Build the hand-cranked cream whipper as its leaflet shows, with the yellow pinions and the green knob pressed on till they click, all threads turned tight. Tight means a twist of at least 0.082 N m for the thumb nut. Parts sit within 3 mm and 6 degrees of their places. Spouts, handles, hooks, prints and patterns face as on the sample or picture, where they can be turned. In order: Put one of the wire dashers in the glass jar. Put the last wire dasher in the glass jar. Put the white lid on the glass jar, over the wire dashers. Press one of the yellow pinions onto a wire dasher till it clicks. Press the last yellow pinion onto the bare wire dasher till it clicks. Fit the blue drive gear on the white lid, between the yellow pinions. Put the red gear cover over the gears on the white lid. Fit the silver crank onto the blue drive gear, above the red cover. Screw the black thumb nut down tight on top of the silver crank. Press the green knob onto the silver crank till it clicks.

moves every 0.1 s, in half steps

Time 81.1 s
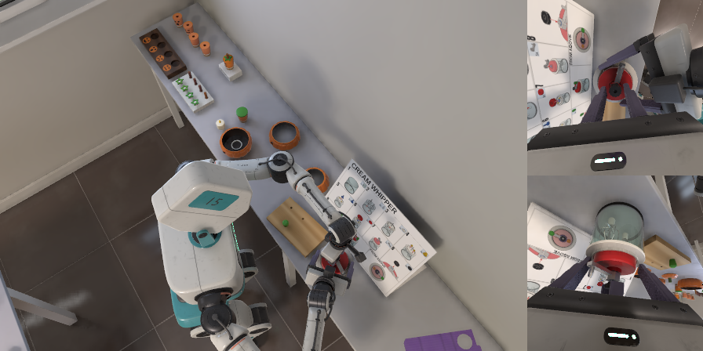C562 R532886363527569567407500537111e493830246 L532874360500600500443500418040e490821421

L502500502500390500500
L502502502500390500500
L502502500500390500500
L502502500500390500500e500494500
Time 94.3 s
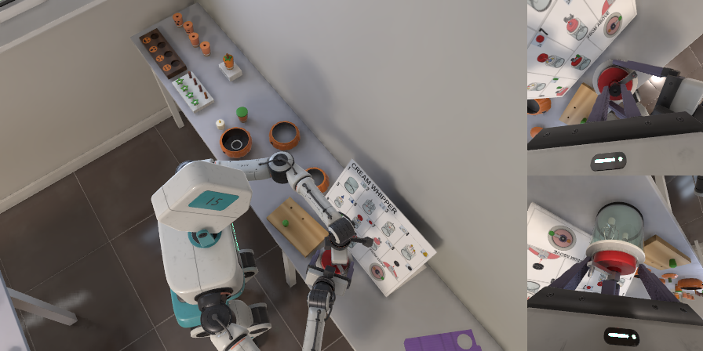C562 R532886363527569567407500537111e494829246 L532875360500600500485500401027e490821421

L504502499500610500500
L502502500500604500500
L502502500500564500500
L502502500498522500500
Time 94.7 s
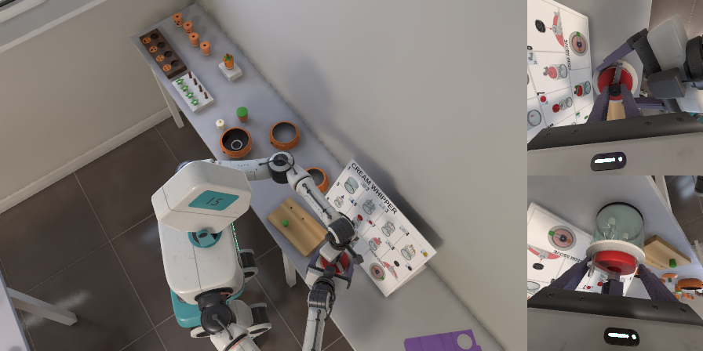C562 R532886363527569567407500537111e494829246 L532875360500600500427500432027e491822421

hold
L504502499500500500500
hold
hold
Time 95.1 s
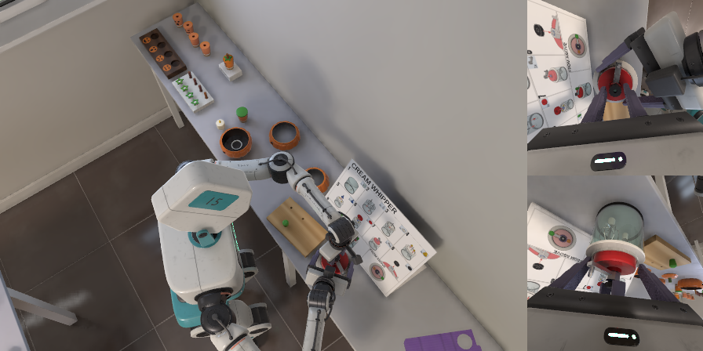C562 R532886363527569567407500537111e494829246 L532875360500600500424500435040e490822422

hold
L502502502500456500500e499490504
L502502502500412500500
L502502500500398500500
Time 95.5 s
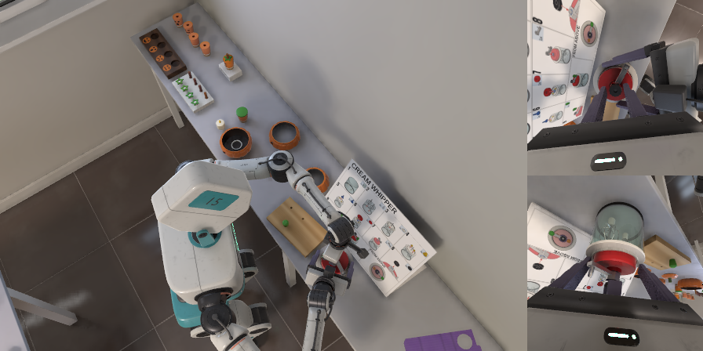C562 R532886363527569567407500537111e494829246 L532875360501600500458500409040e490821422

L502504500500398502500
L502502500500398502500
L504502499500398500500e500494498
L504502499500398500500
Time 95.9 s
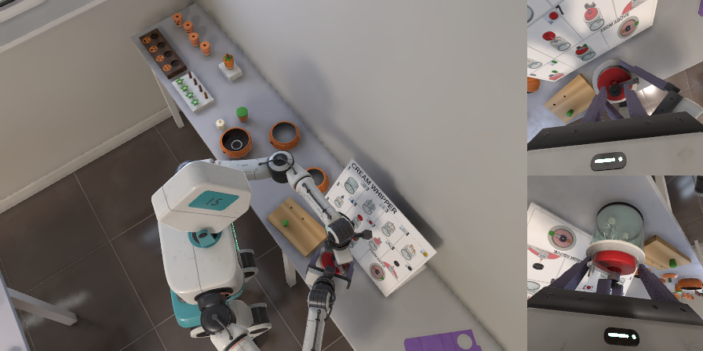C562 R532886363527569567407500537111e493829246 L532875360501600500533500406040e490821421

L502502502500396500500
L502502502500396500500
L502502500500398500500e500498500
L502502500500398500500
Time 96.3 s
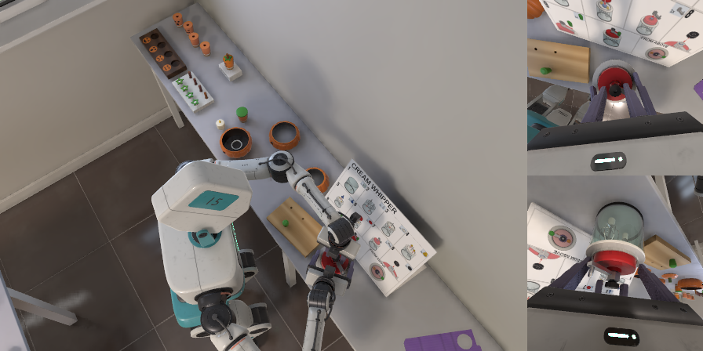C562 R532886363527569567407500537111e494829246 L532875360501600500590499456040e490821422

L502502500500398500500
L504502499500398502500e498498498
L504502499500396502500
L502502500500396500500e498494502
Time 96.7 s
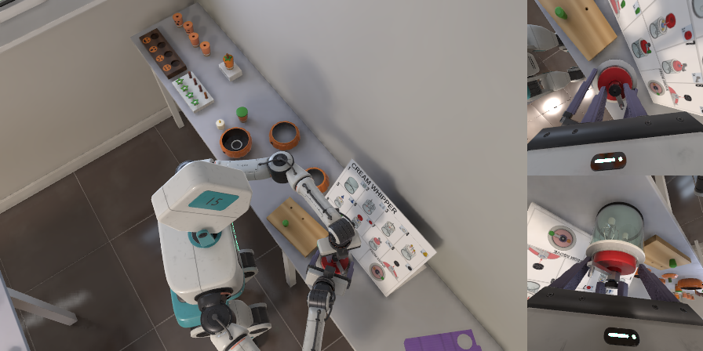C562 R532886363527569567407500537111e494829246 L532875360500600501597500523040e490820421

L502502502500398500500
L504502501500398500500
L504502499500398500500
L502502500500398500500e498492502
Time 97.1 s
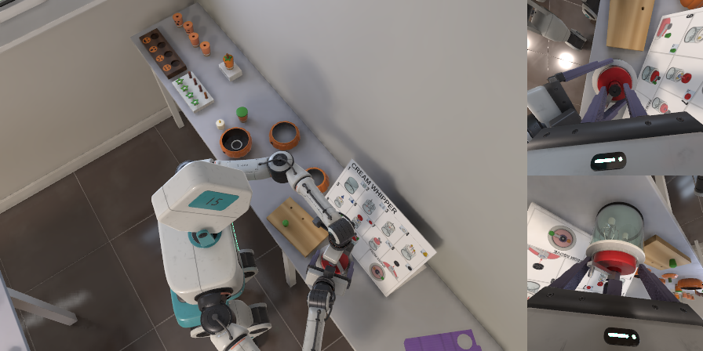C562 R532886363527569567407500537111e494829246 L532875360500600501545499589040e490820421

L502502500498396500500
L504502499498396500500
L502502500500398502500
L502502500500398502500
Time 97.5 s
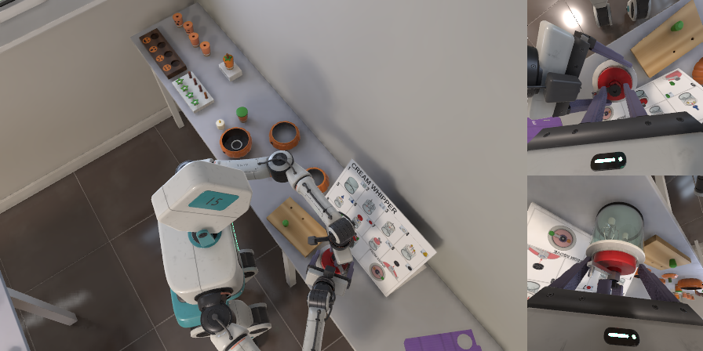C562 R532886363527569567407500537111e494829246 L532875360500600500469500595040e490819421

L502502500500398500500e500494500
L502502502500396500500
L504502499500396500500
L504502499500398500500e498496502
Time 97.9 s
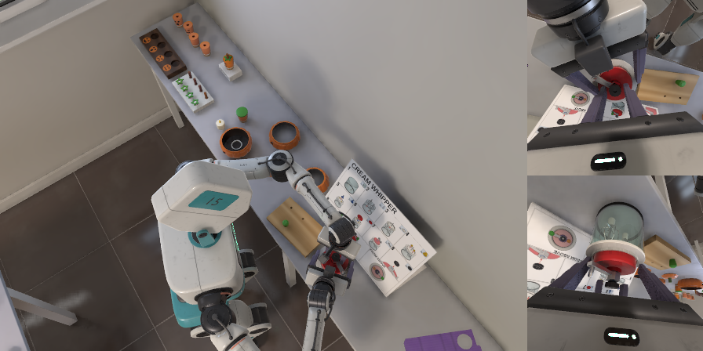C562 R532886363527569567407500537111e494829246 L532875360500600500411500545040e490819421

L502502500500398500485
L502502502500398500500
L502502500498404500500
L504502499498440500500e500494502
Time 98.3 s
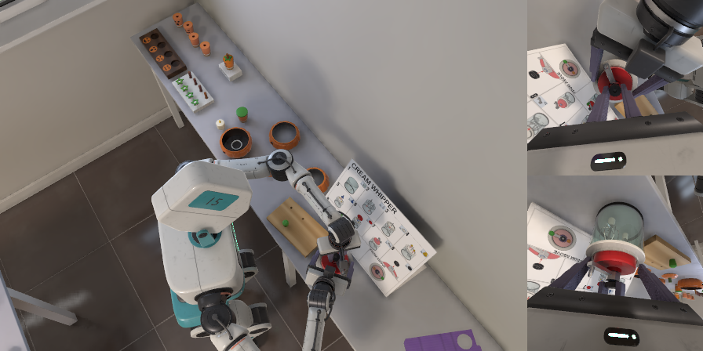C562 R532886363527569567407500537111e494829246 L532875360500600499403500475027e490819422

hold
L504502499500498500500
L504502499500500500497
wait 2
L502502500500544500500
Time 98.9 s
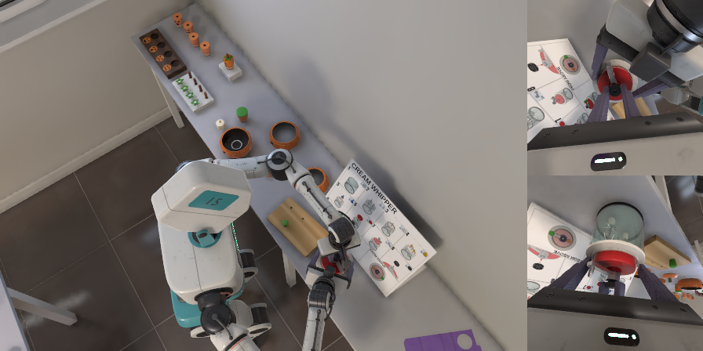C562 R532886363527569567407500537111e494829246 L532875360500600500404500472027e490818422

L502502500500588500500
L502502500500604500500
L502502500500604500500e500502500
L502502500500604500500
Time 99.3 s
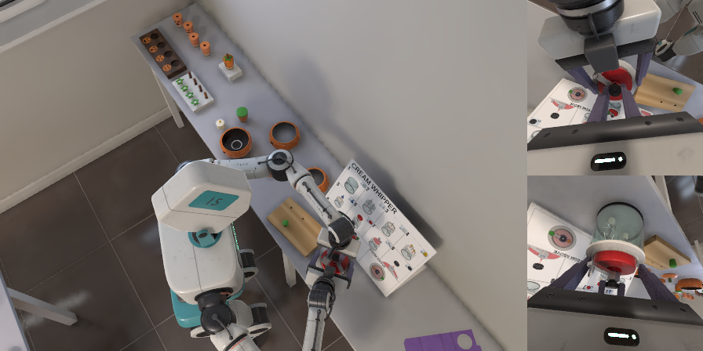C562 R532886363527569567407500537111e494829246 L532875360500600500414500551027e490819422

L502502500500604500500
L502502500500604500500e500500500
L502502500500604500500
L502502500500604500500
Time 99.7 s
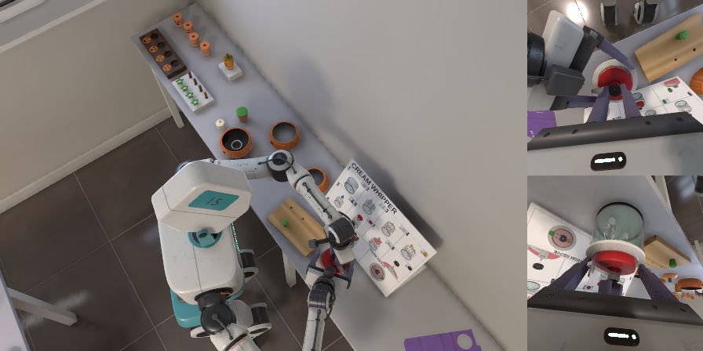C562 R532886363527569567407500537111e494829246 L532875360500600500475500597027e490819422

L502502500500604500500
L502502500500604500500e500498500
L502502502500604500500
L502502502500604500500
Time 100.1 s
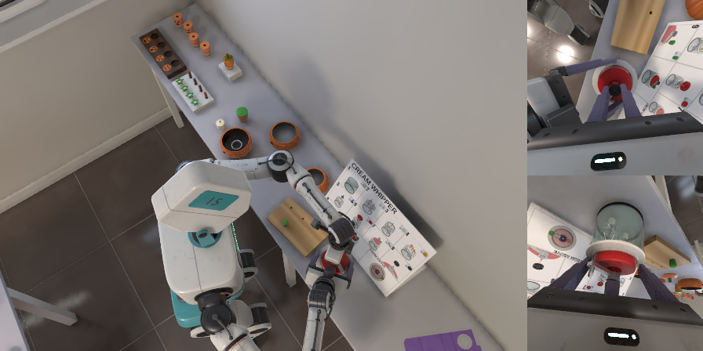C562 R532886363527569567407500537111e494829246 L532875360500600500552500586027e490820422

L502502502500604500500
L502502502500604500500e502498498
L502502502500604500500
L502502502500604500500
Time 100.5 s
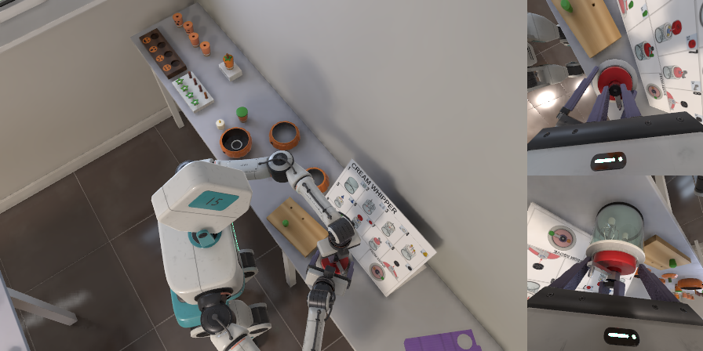C562 R532886363527569567407500537111e494829246 L532875360500600500597500524027e490820422

L502502502502604500500
L502502502502604500500e501498496
L504502501500604500500
L504502501500604500500
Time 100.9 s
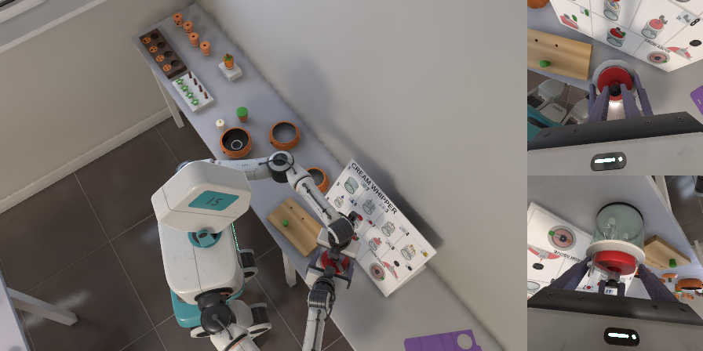C562 R532886363527569567407500537111e494829246 L532875360500600500590500456027e490821422

L504502501500598500500
L502502500500562500500
L502502498500524500500e498494502
hold
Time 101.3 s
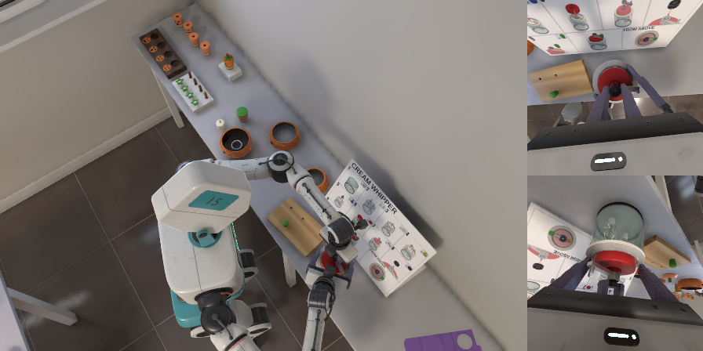C562 R532886363527569567407500537111e494829246 L532875360501600500561500420028e490821422

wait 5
L502502498
hold
hold
R501514494 L502502498500500500510
R501498496 L502502498500500500509
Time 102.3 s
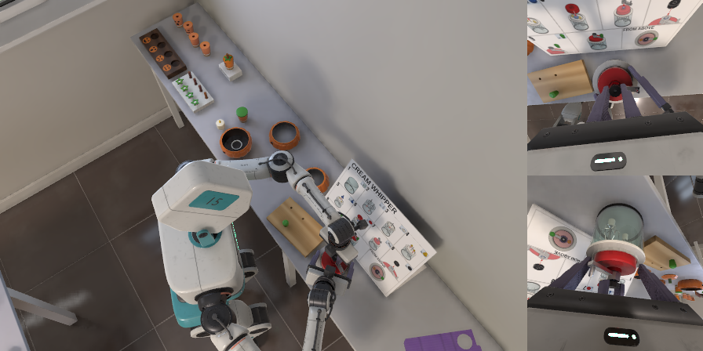C562 R532886362527570566407500537111e494829246 L532875360501600500561500421027e490821422

R502494498
R500494500
hold
hold
hold
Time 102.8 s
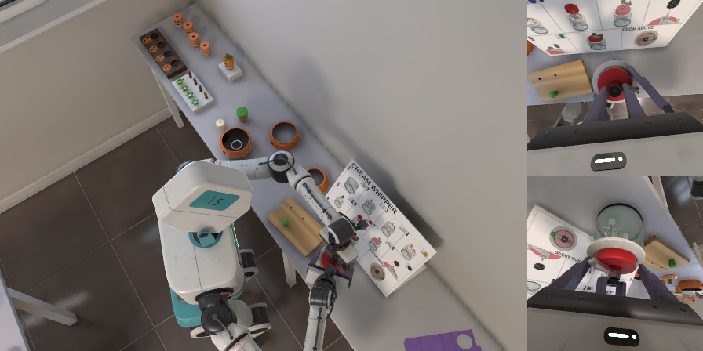C562 R532885362526572565407500537111e494828247 L532875360501600500561500420036e490821422

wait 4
L498500502
hold
hold
hold
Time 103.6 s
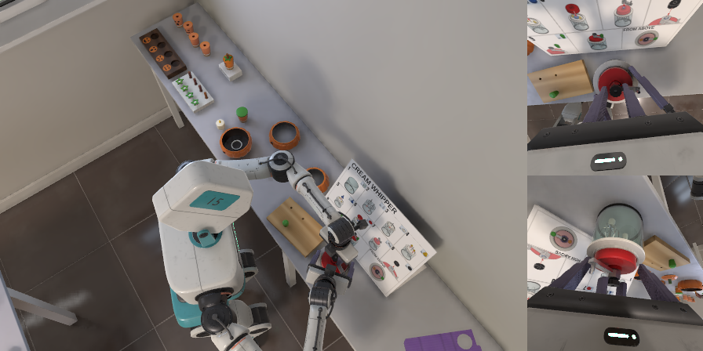C562 R532885362526572565407500537111e494828247 L532875360501600500561500421036e490821422

L500480500
L500460500500498500500
L497454507498486502500
L496458513495474505500
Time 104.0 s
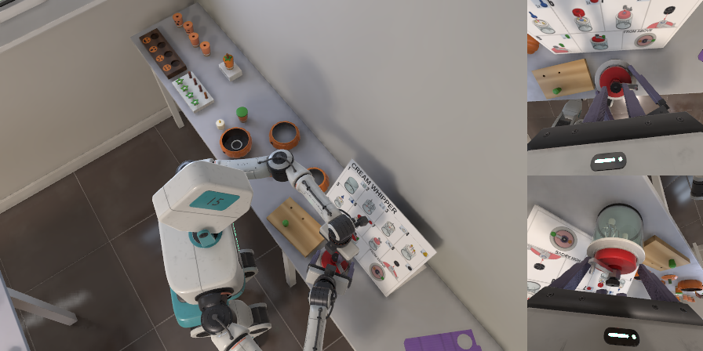C562 R532885362526572565407500537111e494828247 L532868361500600500564500423036e490817422

L498464516495466507500
L496470517495464507500
L496472517495464505500
R500496500 L496472517493464505500
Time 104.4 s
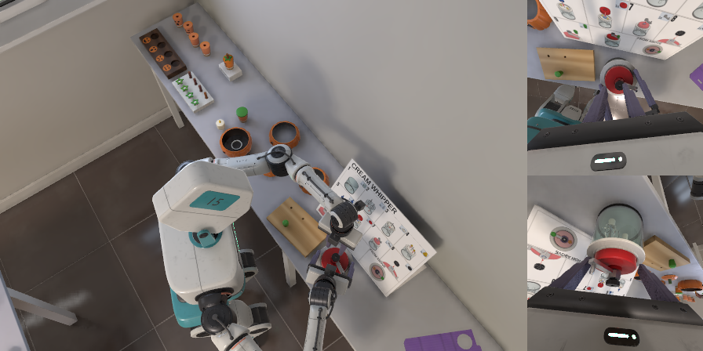C562 R532885362526572565407500537111e494828247 L531861364497600495582500443036e489815425

R500478500 L497474519493464505500e494488529
R501462504500500500460 L497474519492464503500
R499458518498500500460e514474516 L496472517492464503500
R496462541494498503460 L496472517492464503500
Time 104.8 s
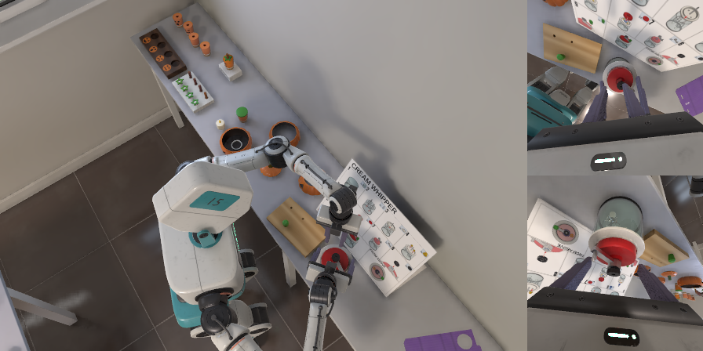C562 R532878364526572564407500537099e495825248 L530855368496599487595499468036e488813432

R488482568489498506460 L497472519492464503500
R474500587487500506467 L497470519492464501500
R450508586486502504500 L495468519492466501500
R430512575486502504500 L495468519492466501500
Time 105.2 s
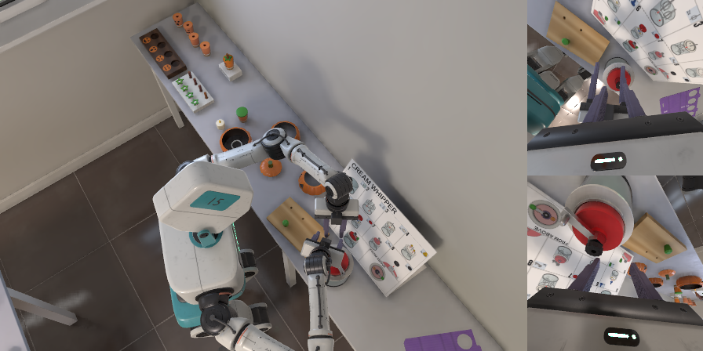C562 R528876378523578558407499537071e509819267 L529849372499598482600499492036e486811439

R421522566487504506500e541476601 L494468517492464501500
R412536563487502506500e534482612 L499464506488464498500
R419546558482504503500e530488623 L498468514492462499500
R419546554484504504500e519498620 L497470521492462499500
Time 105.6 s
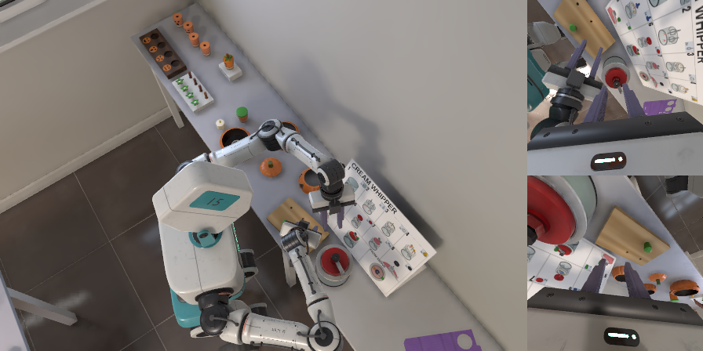C562 R511882392521584550408499539044e516816290 L528842376505597476598500519036e483809446

R419544554483504509500e509498622 L495470521492464497500
R423540552483504509500 L495470521493464497500
R439532539485504508500 L497470521493464497500
R457522526487502506500 L497470521493464497500
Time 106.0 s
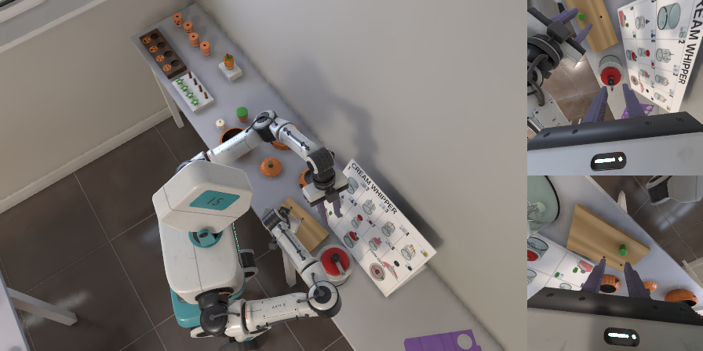C562 R493892405517591537410500543044e517816315 L527834381516595473588499548036e480807453

R480510513 L495472521493464497500e478484529
L495472521493466495500e477478525
R500500500500500502500 L495470519493466495500
L495470519493464495500
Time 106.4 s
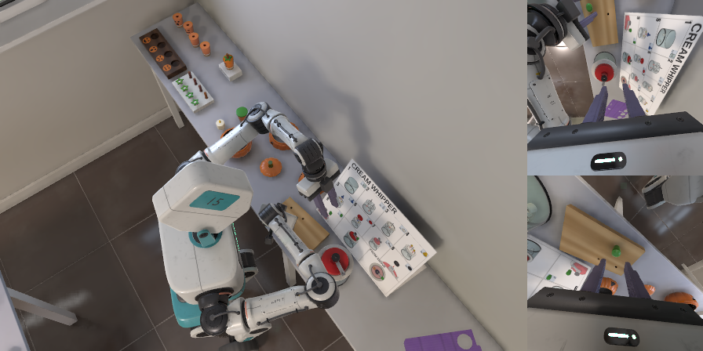C562 R490893406516593534410500543044e516817320 L526828386526593474571500570036e475803459

L495470521493464493500
L495470521493466491500
L495470521494466489500
L495472521494466489500
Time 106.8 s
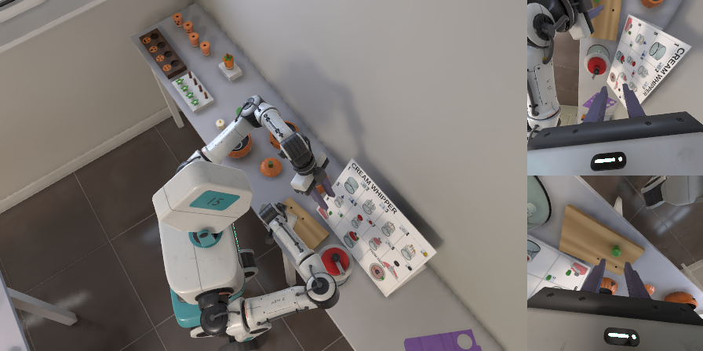C562 R490893406516593534410500543044e516817319 L525821390539589478550499587036e470799463

L493472521494466489500
L493472519494468487500
L494476517494472487500
L496482513496478488500
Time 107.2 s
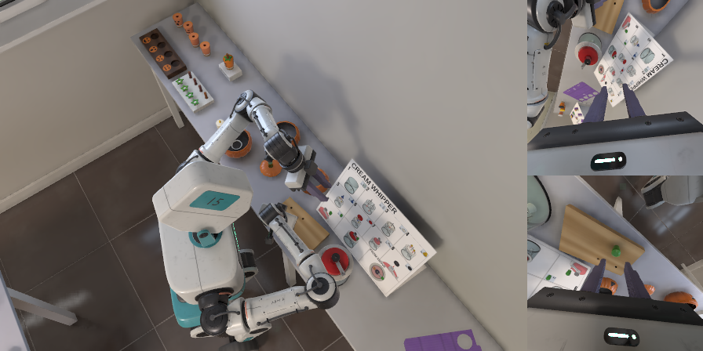C562 R490893406516593534410500543044e516817319 L524815394553584485527500596036e466796466

L497490508499488494500
L500496502500496498500
L500500500
hold
R500502500
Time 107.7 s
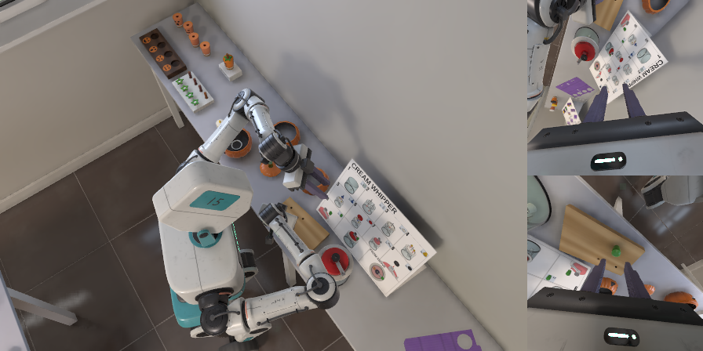C562 R490893406516593534410500543044e516817319 L523814395556582487522500598036e465795467

R500514498
R500526498
R500534498
R500536500
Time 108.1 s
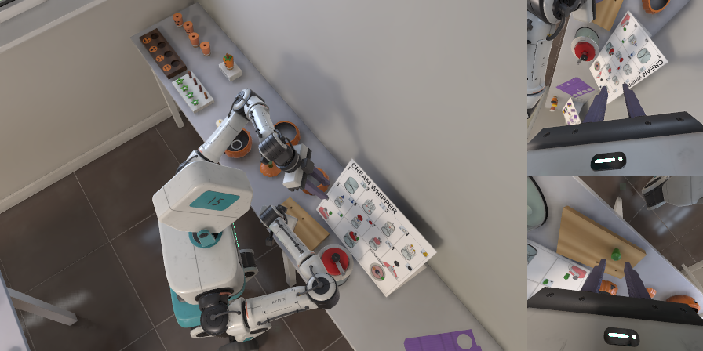C562 R490898406516593533410500543044e516820320 L523814395556582487522500598036e465795467

R500532500
R500526498
R500514500
hold
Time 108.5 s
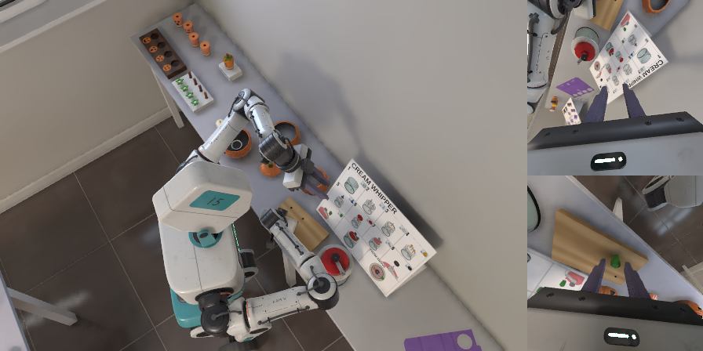C562 R490904406516593534410500543044e516823320 L523814395556582487522500598036e465795467

hold
R500500500500500500460
R500500500500500500460
R500500500500500500460
hold
R500500500500500500460
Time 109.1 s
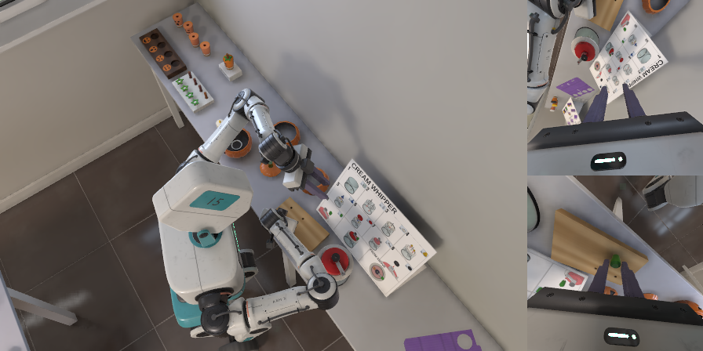C562 R490904406516593534410500543023e516823320 L523814395556582487522500598036e465795467

hold
hold
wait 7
R502482498
R505462491500502500500
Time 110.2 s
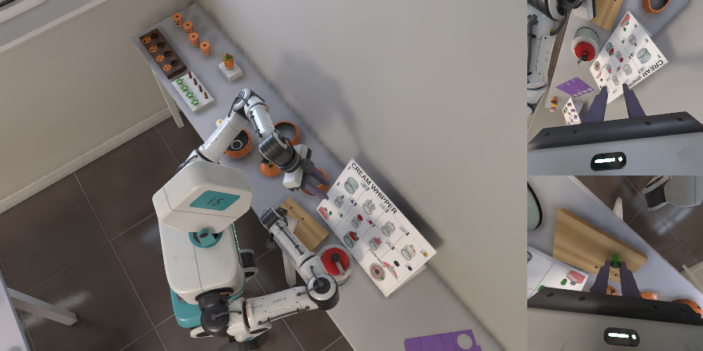C562 R490901406516593534410500544023e517822320 L523814395556582487522500598036e465795467

R520454469500510500500e503464463
R534452445500518502500
R544452427500522502500
R551454420500524502500
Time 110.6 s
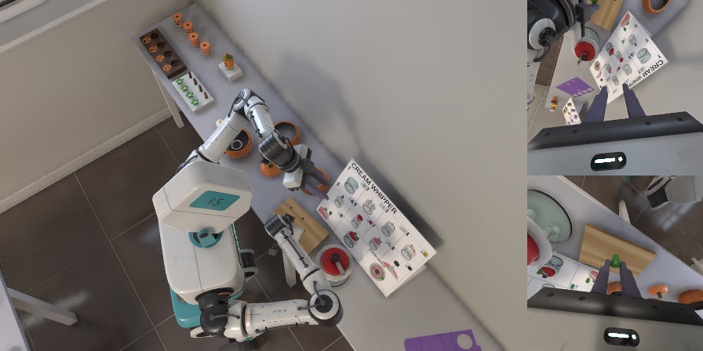C562 R498890393519593532417498555023e517816307 L523814395556582487522500598036e465795467

R551454420500526502500
R551452420500526500500
R549450420500524500500e479474412
R549450420500524502500e473476411
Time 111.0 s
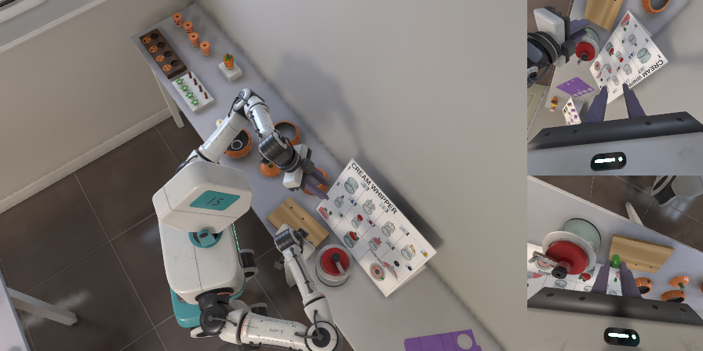C562 R509879375524592529429497570023e514811286 L523814395556582487522500598036e465795467

R551452420500524502500e467484414
R553454420500524500500e465490422
R560456423500526500500
R566462428500526502500
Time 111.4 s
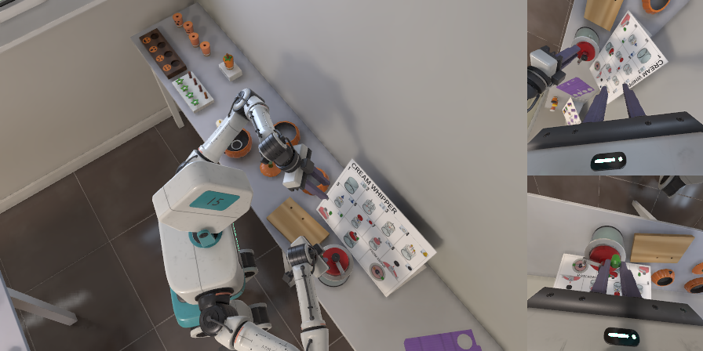C562 R522870358529593525443495582023e507809268 L523814395556582487522500598036e465795467

R578472440500524502500
R584482454502524500500
R570494470502518500500
R548502485500512500500
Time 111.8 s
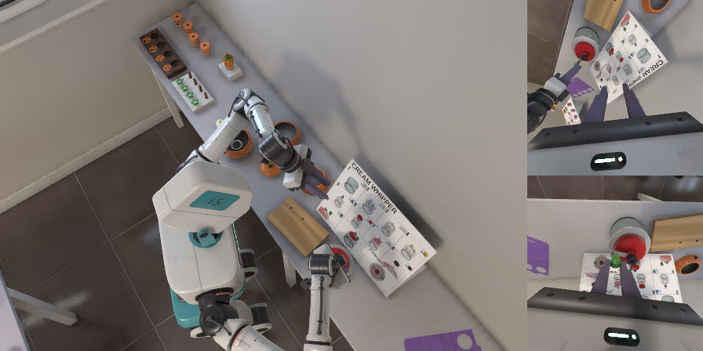C562 R538866349531593522456493590023e503811260 L523814395556582487522500598036e465795467

R525502494500506498500
hold
hold
hold
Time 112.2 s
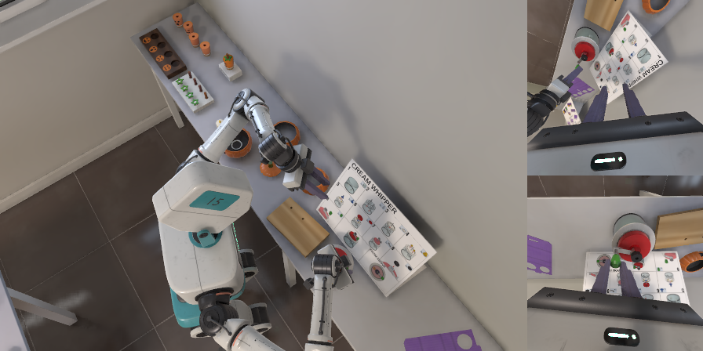C562 R540867348532592521458494590023e503811261 L523814395556582487522500598036e465795467

R500508498
R497516496
R498520498e497500494
R498518500
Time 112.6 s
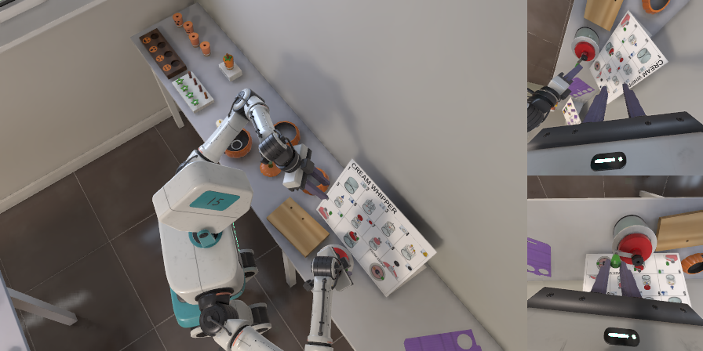C562 R539870348532592521458494590023e503812260 L523814395556582487522500598036e465795467

R500516502
R500520502
R498522500
R498524498
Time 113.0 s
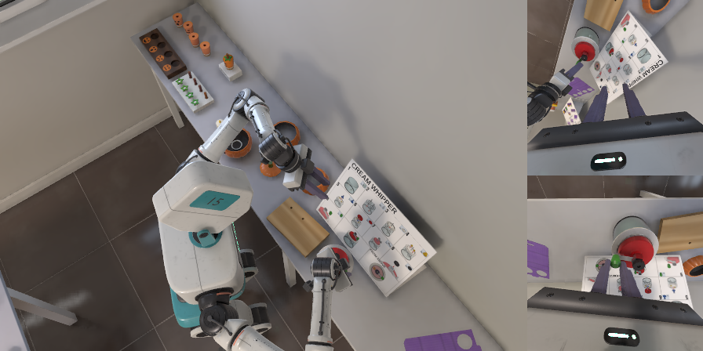C562 R539874348532592521458494590023e504813260 L523814395556582487522500598036e465795467

R496526499
R496538499
R493548497
R493554497
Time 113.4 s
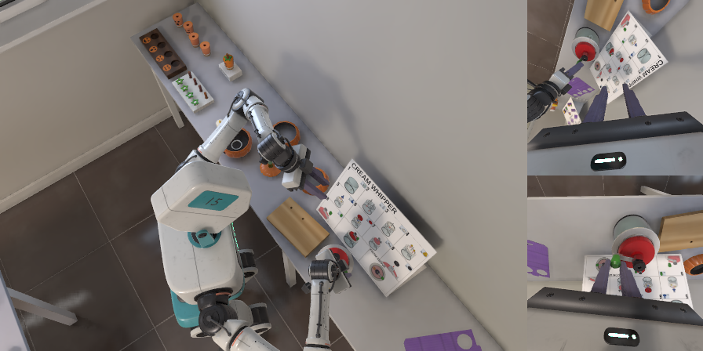C562 R539874348535591523458493590023e503815259 L523814395556582487522500598036e465794467

R492554497
hold
hold
R494532499
R496514501
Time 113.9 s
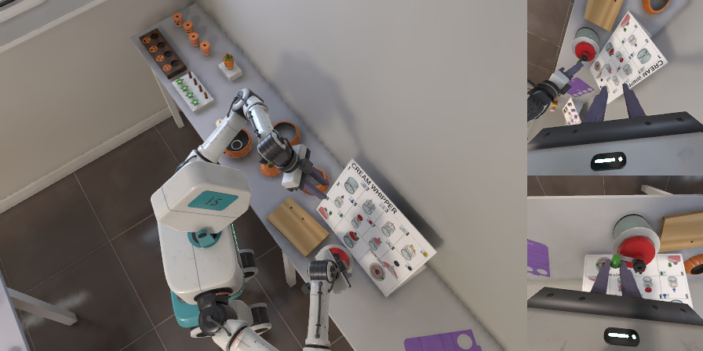C562 R539874348535591523458494590023e503815259 L523814395556582487522500598036e465795467

R496500503491500505500
R496492503488500500500
R498492502
R500494502498500500500
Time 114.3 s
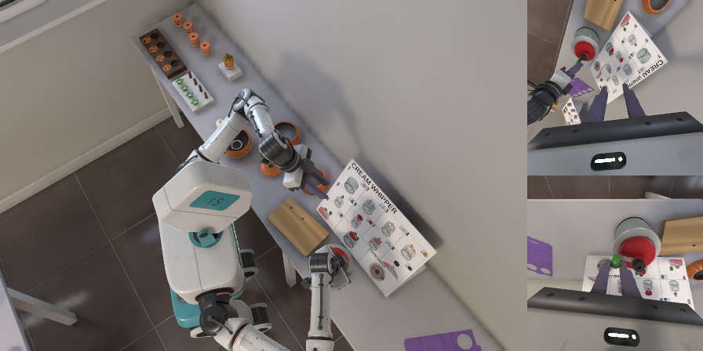C562 R539873348534593516458500591023e505813263 L523814396556582487522500598036e465795467

hold
hold
R500502500507500503500
R502506498511500505514
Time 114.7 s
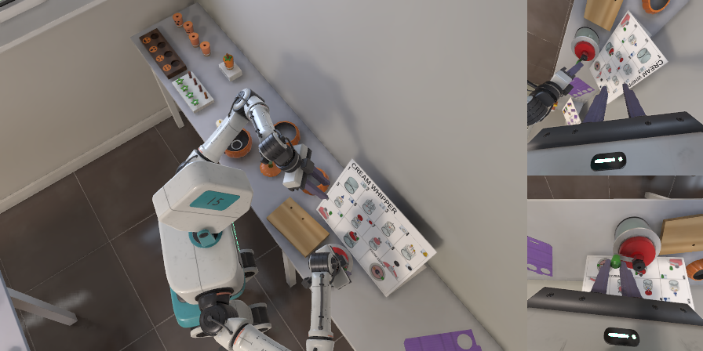C562 R539873349533593518458498591023e505813262 L523814396556582487522500598036e465795467

R502506498508500503500
hold
hold
hold
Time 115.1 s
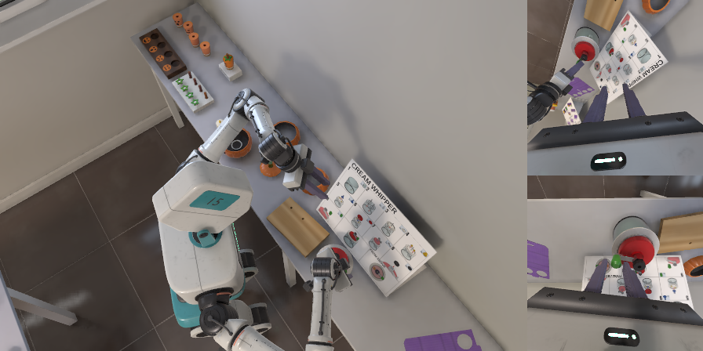C562 R539874348532592521458494591037e504814260 L523814395556582487522500598036e465795467

hold
hold
hold
R500480500
R498456500500500500540e494476501
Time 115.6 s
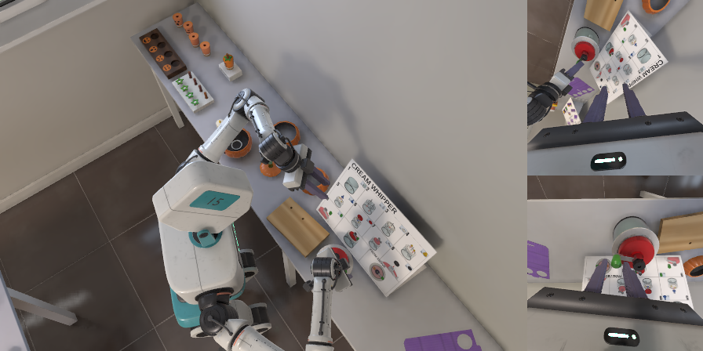C562 R539872348532592521458494591037e504814260 L523814395556582487522500598036e465795467

R496432503502500498540e490464501
R494414503501500494540
R490402503502498488540
R489400506502498484540
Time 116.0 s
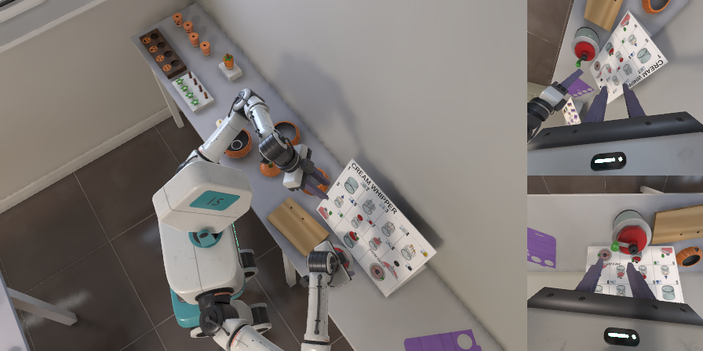C562 R538854349537590522457495590067e501806260 L523814395556582487522500598036e465795467

R489400506503498481523
R489404506503498481500
R488426504504498483500e484468500
R492450503502500486500
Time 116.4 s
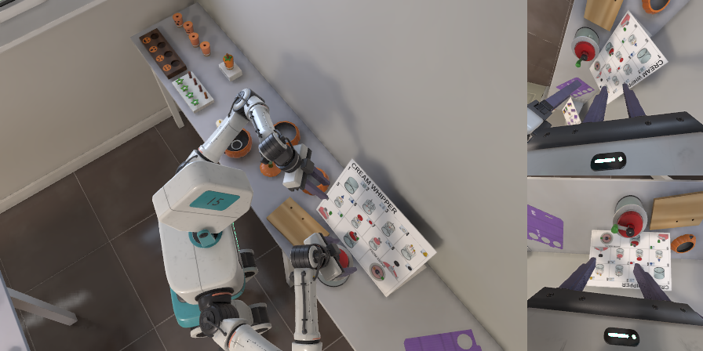C562 R535834350548584525455499590090e498798261 L523814395556582487522500598036e465795467

R498474502501500492500
hold
hold
hold
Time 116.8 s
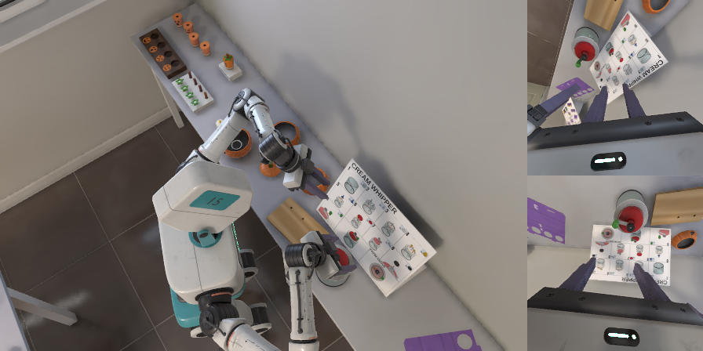C562 R535831350551582526455500589090e497797261 L523814395556582487522500598036e465794467

hold
hold
hold
hold
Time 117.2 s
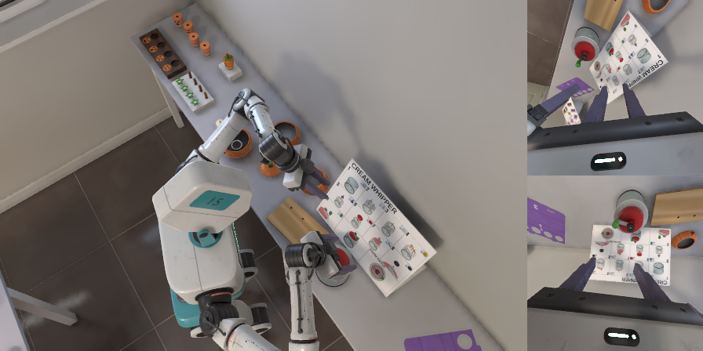C562 R535831350551582526455500589090e497797261 L523814395556582487522500598036e465794467

hold
hold
hold
hold
